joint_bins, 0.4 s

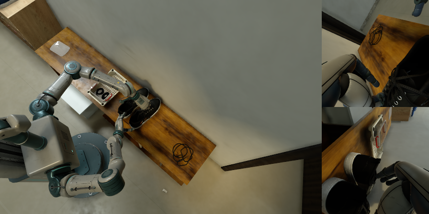R joints 125 23 32 129 -37 37 -112, 468 34 534, 78 16 -61, -20 98 -1, 93, tips 15 -10 122, 22 103 119, 4 105 123, -12 106 119, -29 101 99. L joints 84 46 88 93 -81 -51 -14, 615 88 537, 27 11 -96, -37 93 1, 1, tips 15 -33 122, 16 -62 122, 6 -36 87, -9 -31 78, -18 -32 70. Torso joints 440. Camera 466 -383 1849, 18 31 -94, 91 -42 4

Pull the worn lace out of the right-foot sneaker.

122 127 129 122 125 127 130 255 128 128 128 128 128 128 128 128 128 128 128 128 128 128 128 128 128 128 128 128 128 128 3 128 128 128 128 128 128 128 128 128 128 128 128 128 128 128 128
